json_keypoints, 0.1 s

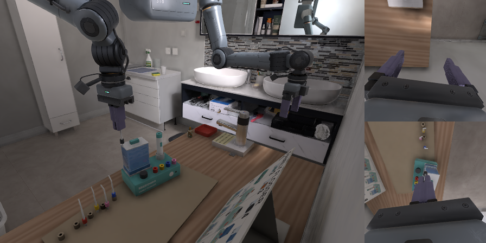R 284 -377 1061, 0 0 -100, -95 -32 0, 3. L 518 266 1013, 0 0 -100, 0 100 0, 94. Base. Camera 823 -595 1320, -69 60 -41, 65 76 0
{"right": {"points": [284.1, -377.2, 1181.4, 295.1, -373.7, 1061.4, 273.6, -380.9, 1061.4]}, "left": {"points": [517.9, 265.6, 1133.3, 517.9, 322.7, 1013.3, 517.9, 208.7, 1013.3]}, "base": [0.0, 0.0, 0.000]}

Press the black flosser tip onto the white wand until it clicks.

{"right": {"points": [279.3, -352.0, 1188.1, 288.8, -347.4, 1068.1, 270.7, -356.8, 1068.1]}, "left": {"points": [517.7, 265.7, 1133.2, 517.7, 322.7, 1013.1, 517.7, 208.7, 1013.2]}}
